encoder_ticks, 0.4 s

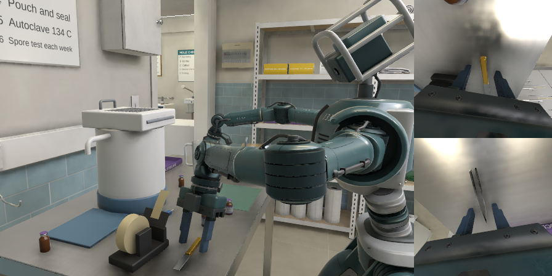R joints 94 39 -107 51 -81 66 -170, 650 -377 14, 26 0 -96, -2 100 0, 40. L joints 97 72 -104 120 -106 91 -57, 395 364 15, 9 27 -96, -96 29 -1, 52. Torso joints 369. Base. Camera 126 971 379, 36 -92 -17, -93 -36 1
3120,2495,827,2625,1130,2797,112,40,3152,2863,861,3417,838,3081,1394,52,369,0,0,2048

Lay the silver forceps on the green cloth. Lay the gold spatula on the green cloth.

3105,2480,823,2599,1139,2794,99,0,3139,2858,853,3408,829,3065,1395,10,368,0,0,2048
